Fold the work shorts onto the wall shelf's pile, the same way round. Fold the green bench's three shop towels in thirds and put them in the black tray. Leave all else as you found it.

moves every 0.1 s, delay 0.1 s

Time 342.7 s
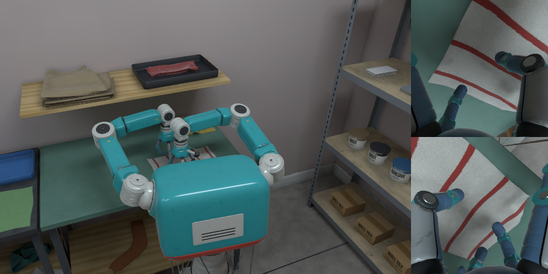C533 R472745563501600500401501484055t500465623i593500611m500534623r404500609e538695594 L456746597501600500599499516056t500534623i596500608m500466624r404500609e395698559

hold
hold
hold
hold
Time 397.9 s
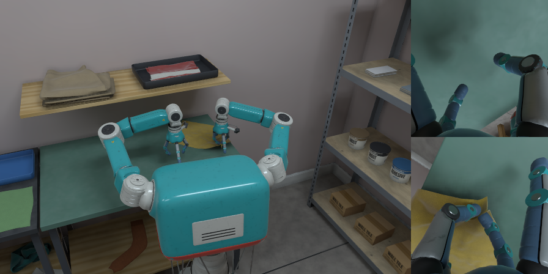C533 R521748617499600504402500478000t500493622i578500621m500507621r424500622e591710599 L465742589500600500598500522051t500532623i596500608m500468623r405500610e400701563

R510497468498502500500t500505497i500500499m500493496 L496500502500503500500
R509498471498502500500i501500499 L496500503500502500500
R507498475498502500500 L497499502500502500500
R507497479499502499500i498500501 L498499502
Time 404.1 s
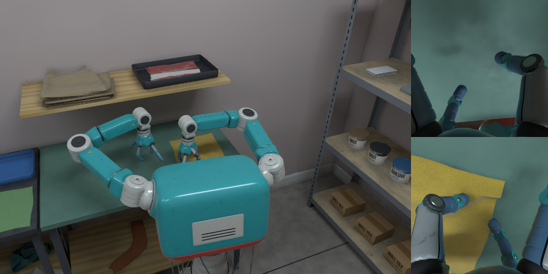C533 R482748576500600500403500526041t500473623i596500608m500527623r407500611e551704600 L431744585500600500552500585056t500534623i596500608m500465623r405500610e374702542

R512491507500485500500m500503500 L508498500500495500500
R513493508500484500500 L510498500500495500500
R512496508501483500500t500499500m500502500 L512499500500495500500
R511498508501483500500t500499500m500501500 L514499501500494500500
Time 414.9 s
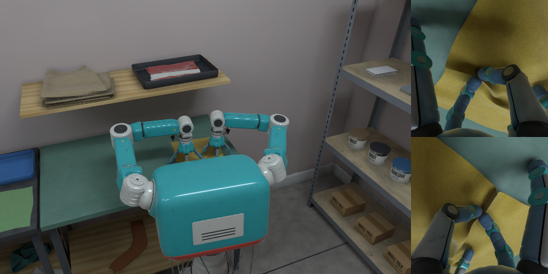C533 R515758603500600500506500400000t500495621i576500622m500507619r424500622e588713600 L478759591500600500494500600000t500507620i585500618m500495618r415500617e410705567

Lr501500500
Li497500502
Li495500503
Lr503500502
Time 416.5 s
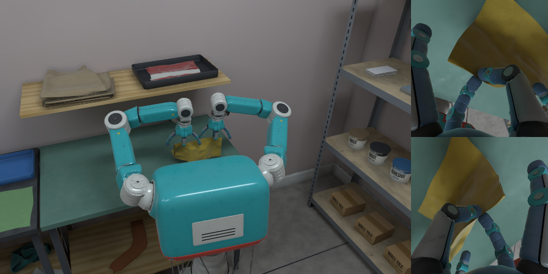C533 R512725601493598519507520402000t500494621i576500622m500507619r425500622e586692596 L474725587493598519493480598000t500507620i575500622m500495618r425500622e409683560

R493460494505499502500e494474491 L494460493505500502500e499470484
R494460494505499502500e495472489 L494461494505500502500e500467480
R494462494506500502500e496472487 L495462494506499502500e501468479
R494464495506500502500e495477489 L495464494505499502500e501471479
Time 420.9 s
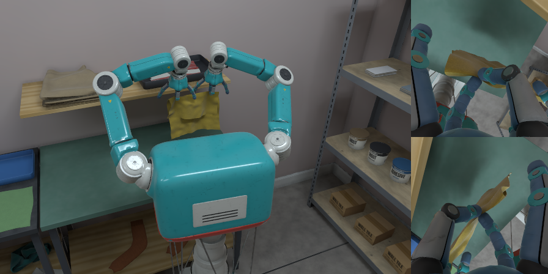C533 R507665597488594533507534406000t500494621i576500622m500507619r425500622e579647587 L470664583488594533493466594000t500507620i575500622m500495618r425500622e411634543

R500478499e499482500 L500478499e501481499
R500479499e499482500 L500479499e501480499
R500478499e499481499 L501478499e501479499
R500478499e499481499 L501478499e501480499
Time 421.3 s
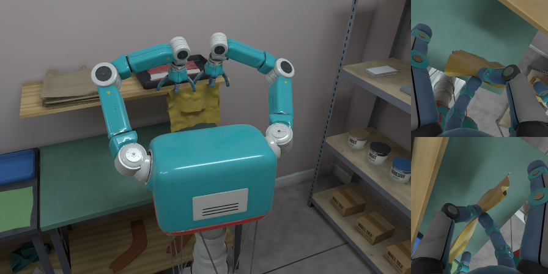C533 R507654597488594533507534406000t500494621i576500622m500507619r425500622e578637586 L470655583488594533493466594000t500507620i575500622m500495618r425500622e411623542

R500479499e499482500 L500479500e501481500
R500478500e499482500 L500478500e501480500
R500478500e499481500 L500478499e501480499
R501478499e500481500 L500478498e501480499
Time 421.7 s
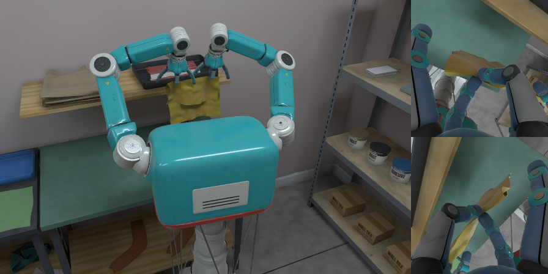C533 R507645598488594533507534406000t500494621i576500622m500507619r425500622e578629586 L470645584488594533493466594000t500507620i575500622m500495618r425500622e412614542

R501480498e500482500 L500479499e500481500
R500478499e499481500 L501478499e501480500
R500478500e499481500 L501478499e501480500
R500478499e499482500 L500478499e501480500
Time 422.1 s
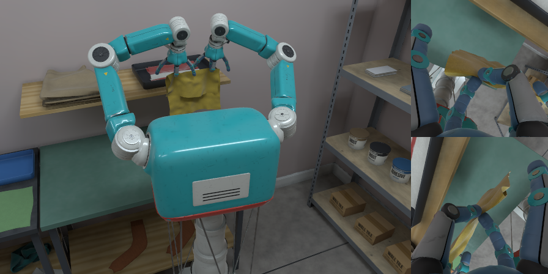C533 R507638598488594533507534406000t500494621i576500622m500507619r425500622e578623586 L470638584488594533493466594000t500507620i575500622m500495618r425500622e412608541

R500479499e499482501 L500479499e500481500
R500478499e499482501 L500479499e500480500
R500478499e499481500 L500478499e500480500
R500478499e499481500 L500478499e501480500
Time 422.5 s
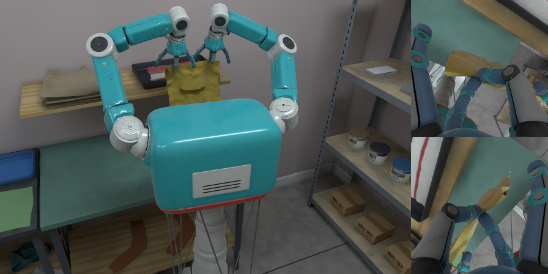C533 R507629598488594533507534406000t500494621i576500622m500507619r425500622e577614586 L470629584488594533493466594000t500507620i575500622m500495618r425500622e412599541

R500480499e499482501 L500479499e500481500
R501479499e499483501 L500479499e500481500
R501479499e499483501 L500479499499500500500e501481500
R500480499e499482501 L500480499e500481501
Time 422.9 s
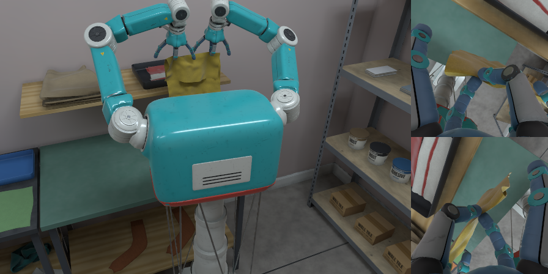C533 R507619598488594533507534406000t500494621i576500622m500507619r425500622e577605586 L470619584488594532493467594000t500507620i575500622m500495618r425500622e412588541

R500479499e499481501 L500479499e500480501
R500477499e498481501 L500477499e500480501
R500478499499500500500e498482501 L500478499e500481501
R500478499e498482501 L501478499e500480501
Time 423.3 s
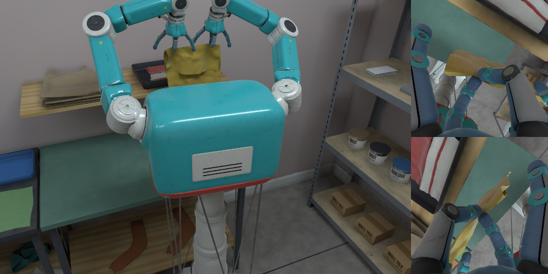C533 R507611598488594533507534406000t500494621i576500622m500507619r425500622e576598587 L470611584488594532493467594000t500507620i575500622m500495618r425500622e412582542

R500479499e499482501 L501479499e500480501
R501481499e500484502 L500481499e499482501
R501485498e500487502 L500485499e498485502
R500489498e499491502 L500488499e499489501
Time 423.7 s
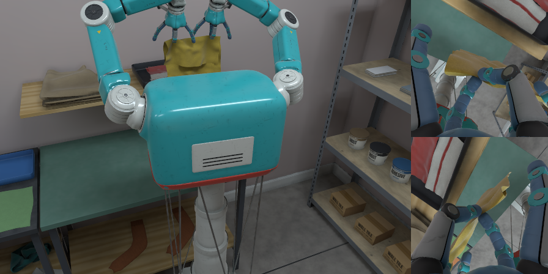C533 R507603598488594532507533406000t500494621i576500622m500507619r425500622e576589588 L470603584488594532493467594000t500507620i575500622m500495618r425500622e412572542

R500492499e498495501 L500492499e500494501
R500495499e498499501 Le500498501
L501497499
hold
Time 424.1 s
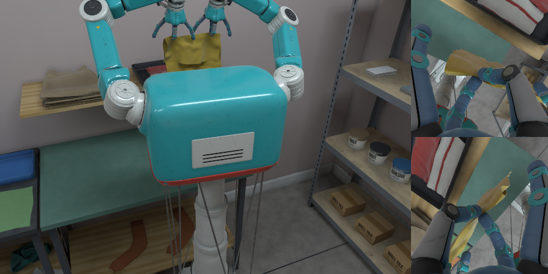C533 R507601598488594532507533406000t500494621i576500622m500507619r425500622e575588588 L470601584488594532493467594000t500507620i575500622m500495618r425500622e412570543

hold
L500498498
hold
hold
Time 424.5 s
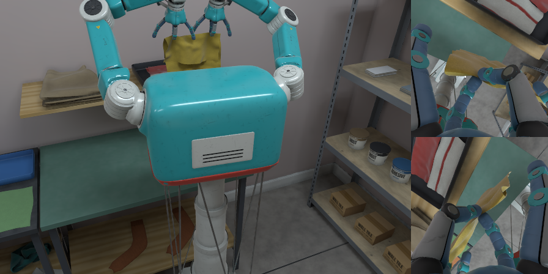C533 R507601598488594532507533406000t500494621i576500622m500507619r425500622e575588588 L470601584488594532493467594000t500507620i575500622m500495618r425500622e412570543

R498498505501500500500 L498498504501500500500
R496498511503500501500e501496498 L496498510503500501500e499497497
R493498517504500501500e503492496 L493498517504500501500e500494495
R491497522505500502500e502490495 L490497523505500502500e500497497
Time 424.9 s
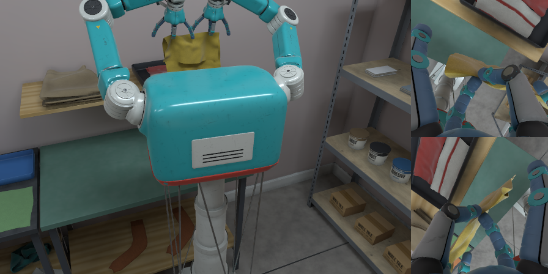C533 R505601603487593535507536407000t500494621i576500622m500507619r425500622e576587587 L468601588487593535494464593000t500507620i575500622m500495618r425500622e411569542

R489497527506500502500e501488495 L488497528506500502500e500502502
R487497532506500503500e499488495 L487498532506500502500
R486497534507500503500e494493497 L486498534507500502500
R486497534507500503500 L486498534507500503500m500514491
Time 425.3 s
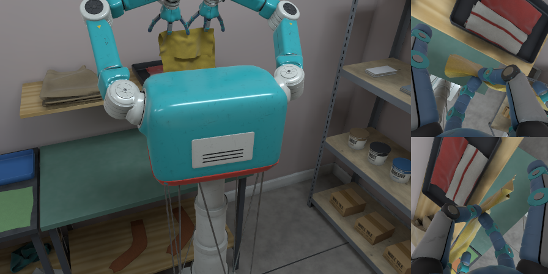C533 R499600617484589543505544411000t500494621i576500622m500507619r425500622e574582585 L462600602484589543495456590000t500507620i575500622m500495618r425500622e411571543

R486497534507500503500 L486497533507500503500
R486497534508500503500 L486497533507499503500
R487498534508500503500 L486498534508500502500t500490494
R487498533507500503500 L487498534508500502500
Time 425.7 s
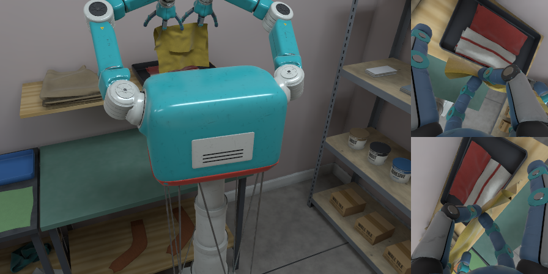C533 R494600630481584551504553415000t500494621i576500622m500507619r425500622e570584586 L457600616480584550496448585000t500507620i575500622m500495619r425500622e413573545

R487500532508500503500 L487501532508500503500
R487504532509500503500 L487505531508500503500
R487508531509500503500 L487508531509500503500
R488511530509500504500 L488510531510500504500
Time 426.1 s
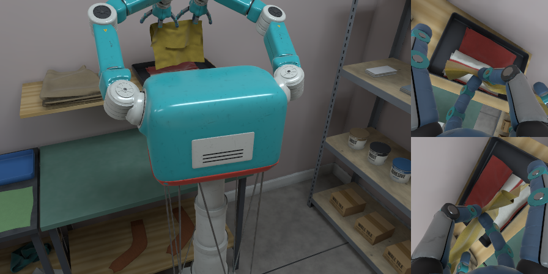C533 R488601645477577560501562422000t500494621i576500622m500507619r425500622e563587587 L451601631477577560499438579000t500506620i575500622m500495619r425500622e414576548

R490511527509500504500 L490511527509500503500m500515490
R491509523508500503500 L492509523508500503500t500490494
R494506517506500502500 L493506516506500502500
R495504510504500502500 L495504511504500502500
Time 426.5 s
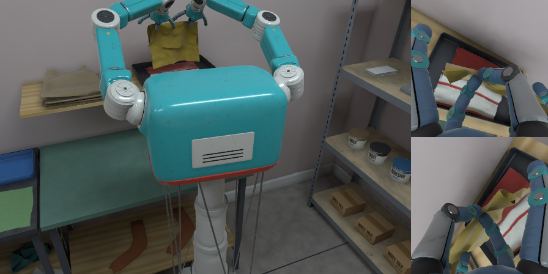C533 R483606657474568569498571429000t500494621i576500622m500507619r425500622e559592589 L446606643474568569502429571000t500506620i575500622m500495619r425500622e415581551

R498501505503500501500 L498501505t500489494
L500499500501500500500
L500498499t500489493
Lm500516489
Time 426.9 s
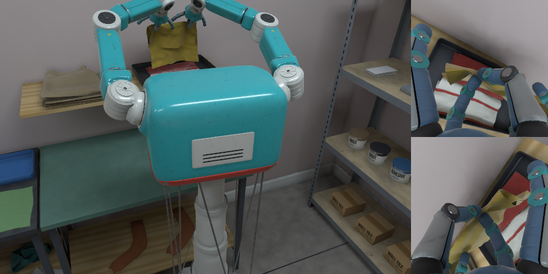C533 R482607660473565571498573432000t500494621i576500622m500507619r425500622e558594589 L445607646473566570502427569000t500506620i575500622m500495619r425500622e415583552

Lt500489493
hold
hold
hold
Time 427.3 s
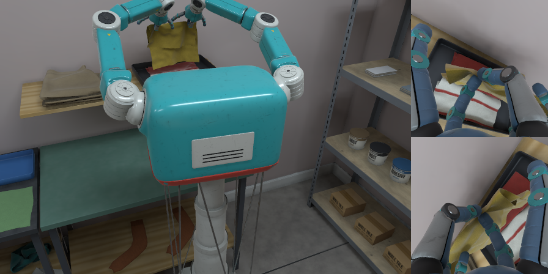C533 R482607660473565571498573432000t500494621i576500622m500507619r425500622e558594589 L445607646473566570502427569000t500506620i575500622m500495619r425500622e415583552

hold
hold
hold
hold
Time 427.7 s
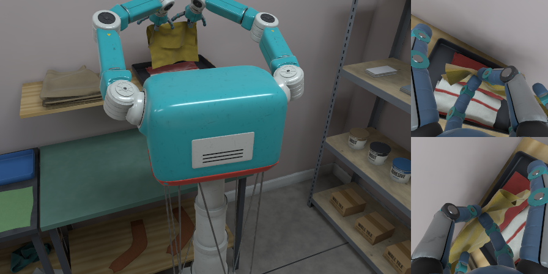C533 R482607660473565571498573432000t500494621i576500622m500507619r425500622e558594589 L445607646473566570502427569000t500506620i575500622m500495619r425500622e415583552

hold
hold
hold
hold
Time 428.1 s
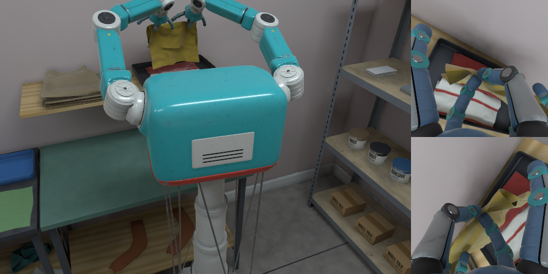C533 R482607660473565571498573432000t500494621i576500622m500507619r425500622e558594589 L445607646473566570502427569000t500506620i575500622m500495619r425500622e415583552

hold
R500502497 L501502497501500500500
R501506496501500501500 L501506496502500501500
R501509498503500501500 L500509498503500501500
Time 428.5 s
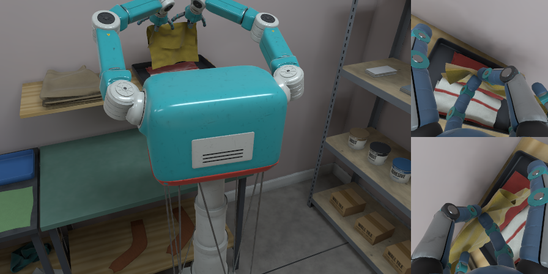C533 R482608659473565571498573432000t500494621i576500622m500507619r425500622e559594589 L445608645473565571503427568000t500506620i575500622m500495619r425500622e415583552

R500510502504500501500 L500510501503500501500
R497513507504500501500 L498512507504500502500
R495515511504500502500 L495514512505500502500
R494515513505500502500 L494516514505500502500
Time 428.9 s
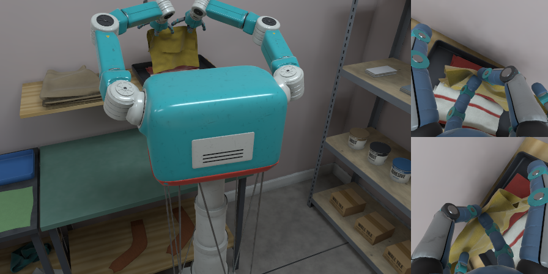C533 R482613662472561574496577436000t500494621i576500622m500507619r425500622e561597591 L445614647472561574504423564000t500506620i575500622m500495619r425500622e413585553

R495515514505500502500 L495515514505500502500
R495514514505500502500 L495515513505500502500
R495515513505500502500 L495514513505500502500
R494515513506500502500 L494515514505500502500
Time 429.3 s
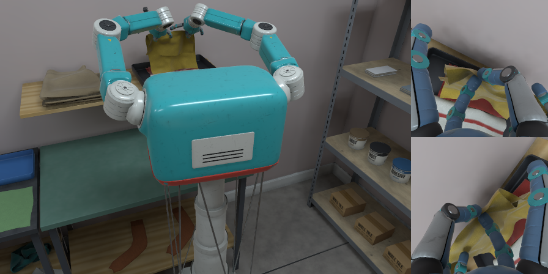C533 R479621669470554579494581442000t500494621i576500622m500507619r425500622e558604592 L442622655470553579507419558000t500506620i575500622m500495619r425500622e414592556

R495515514506500502500 L494514514506500502500
R495515514505500502500 L494515514506500502500
R495514514505500502500 L495514513505500502500
R494514513505500502500 L495515513505500502500
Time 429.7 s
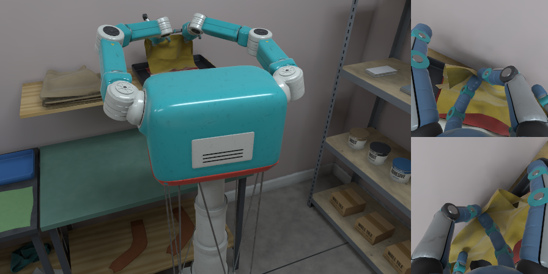C533 R477628675469547582491585448000t500494621i576500622m500507619r425500622e555609592 L439628661469547583509415552000t500506620i575500622m500495619r425500622e415596557

R494514513505500502500 L494514514505500502500
R495515513505500502500 L494515514505500502500
R495515513506500502500 L495514513505500501500
R496512511505500502500 L496513510504500501500
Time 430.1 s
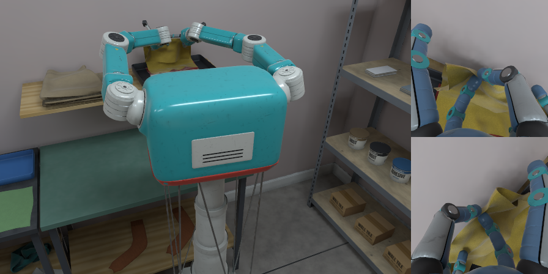C533 R474635682468540586489588455000t500494621i576500622m500507619r425500622e550615592 L437635667467540586512412546000t500506620i575500622m500495620r425500622e417603560

R497510507503500501500 L497510506504500501500
R499507502502500501500 L499508502
R500506498 L500505499
R501503498 L501502498
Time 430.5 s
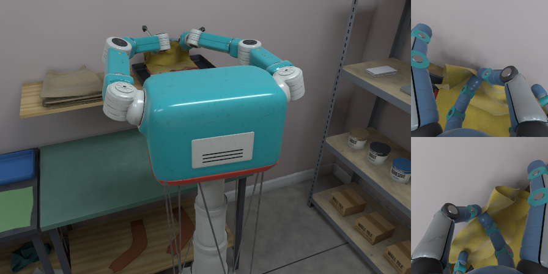C533 R473640684467536587487590458000t500494621i576500622m500507619r425500622e546620591 L436640670467536587512410542000t500505620i575500622m500495620r425500622e419609561

hold
hold
hold
hold
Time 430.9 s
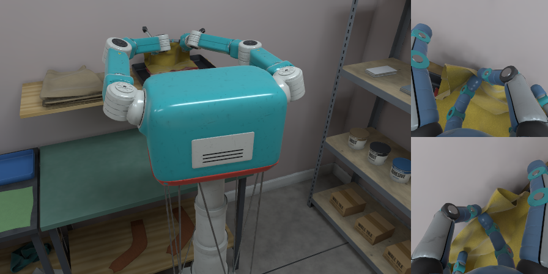C533 R473640685467536587487590458000t500494621i576500622m500507619r425500622e546620591 L436641670467536587512410542000t500505620i575500622m500495620r425500622e419609561

hold
hold
R501497498
hold
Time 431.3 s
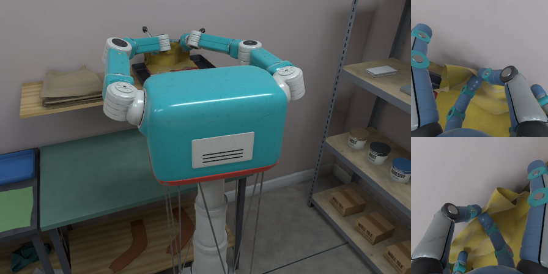C533 R473640684467536587487590458000t500494621i576500622m500507619r425500622e547620591 L436641670467536587512410542000t500505620i575500622m500495620r425500622e419609561

hold
hold
hold
hold
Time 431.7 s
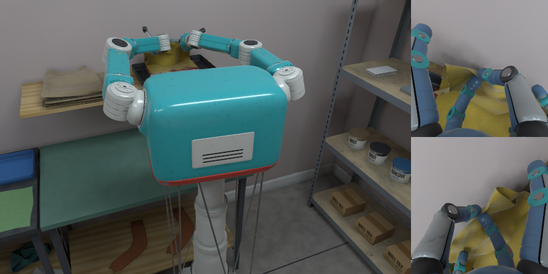C533 R473640684467536587487590458000t500494621i576500622m500507619r425500622e547620591 L436641670467536587512410542000t500505620i575500622m500495620r425500622e419609561

hold
R501500497499500499500 L501500497499500500500
R502501495498500499500 L501501495498500500500
R502502493497500499500 L502502493497500499500e498496499
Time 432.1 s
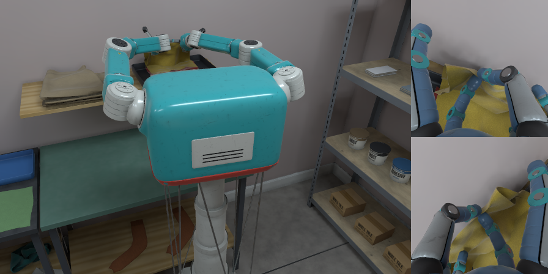C533 R473641684467537587488589457000t500494621i576500622m500507619r425500622e548620591 L436641669467538587512411543000t500505620i575500622m500495620r425500622e419608561

R504503491495500498500 L504503491496500498500e499494500
R505504489494500498500 L505504489494500498500
R505505487493500497500 L505505487493500497500
R505507487493500497500 L505506487492500497500
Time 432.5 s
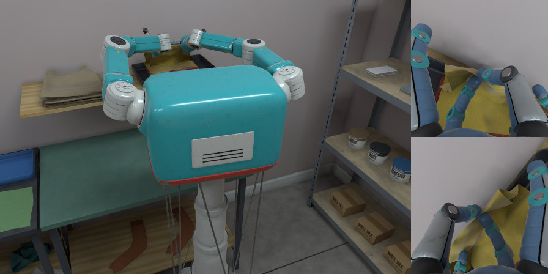C533 R475643680468544584490586451000t500494621i576500622m500507619r425500622e550619592 L438643666468544584510414550000t500506620i575500622m500495620r425500622e418606561

R505506487493500497500 L505506487492500497500
R505507486492500497500 L506506486492500497500
R506506487492500497500 L506507487493500497500
R505507488493501496500 L505507488494501496500
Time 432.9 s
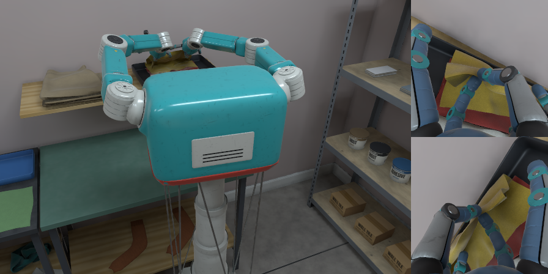C533 R477647674471556577494580440000t500494621i576500622m500507619r425500622e554618593 L440648660471557577506420560000t500506620i575500622m500495619r425500622e415605560

R504507489494501495500 L503507489494501495500
R502507489494501494500 L503507490494501494500
R503507490494502494500 L504507490494502494500
R504507491494502494500 L504507490494502494500
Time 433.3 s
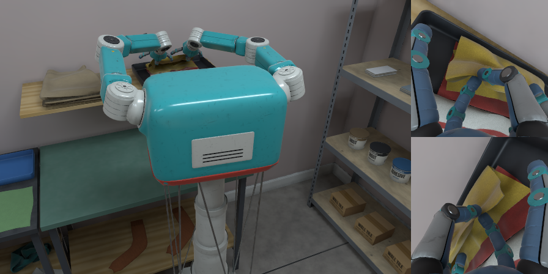C533 R479651670477564573499575434000t500494621i576500622m500507619r425500622e554617593 L442651656476564573501425566000t500506620i575500622m500495619r425500622e413605559

R504507490495502494500 L503507491494502494500
R503506490495502494500 L503507491495502494500
R503507491494502494500 L503507491495502494500
R503507491494502495500 L503507491495502494500
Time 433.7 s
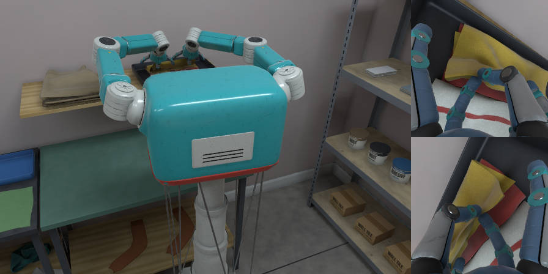C533 R481655666486573567504568427000t500494621i576500622m500507619r425500622e551617592 L443656652486573567496432573000t500506620i575500622m500495619r425500622e409607558

R503506491495502495500 L503507491494502495500
R503505492496502495500 L503506492495502496500
R503504493496501496500 L503503493497501496500
R502503495497501497500 L502502494497501497500
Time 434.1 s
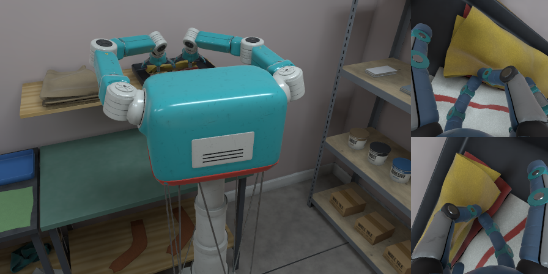C533 R482658663492578563506563423000t500494621i576500622m500507619r425500622e549617591 L445659649492578562494437578000t500506620i575500622m500495619r425500622e407608557

R501501496498501498500 L501501496498501498500
R501500497 L500500498499500499500
hold
L501499498
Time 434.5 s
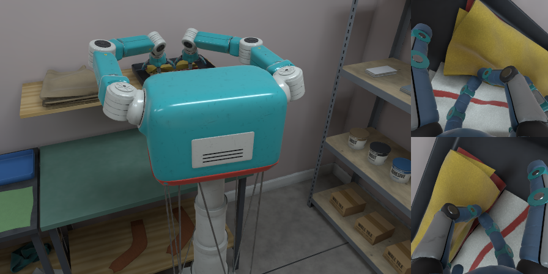C533 R482659662494579560507561421000t500494621i576500622m500507619r425500622e547617591 L445660648494580560493440579000t500506620i575500622m500495619r425500622e406609557

hold
hold
Rt500512492
Rt500508495i505500497m500489494r494500497 Lt500493496i506500498m500511494r495500498
Rt500497500i514500492m500501501r488500494 Lt500503500i512500494m500499500r487500493
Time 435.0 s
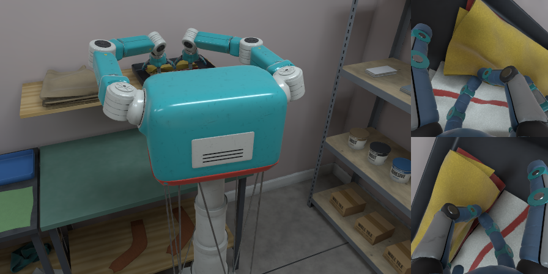C533 R482659662494579560507561421000t500494621i576500622m500507619r425500622e547617591 L445660648494580560493440579000t500506621i575500622m500495619r425500621e406609557

R500498498t500490502i514500492m500509503r481500488 L501498498t500510502i515500491m500489503r483500490
R501497497t500489502i511500493m500510504r485500489 L502497497t500509502i515500490m500489503r485500490
R502496495t500487502i509500493m500513503 L503496496t500512502m500485503r489500492
R503496493t500494501m500507502r497500497 L504496494t500506501i507500494m500493502
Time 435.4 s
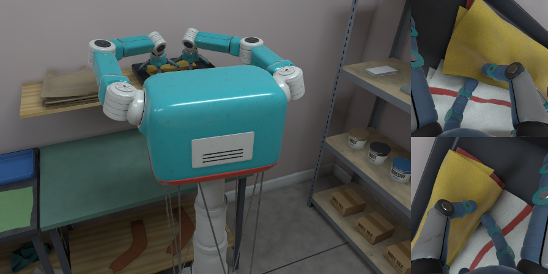C533 R483659661495579560507561421015t500485623i589500614m500514622r408500612e548617591 L445660647494580560493440579015t500514622i591500613m500487622r408500612e406609557

R503496491t500495500i506500495m500506500r498500498 L506496492t500506501m500493501
R503495489t500497500m500504500r498500498 L506495491t500504500i502500498
R504492489t500496500m500505500 L506491490t500504500m500495500
R504488489m500504500e508491502 L506487489
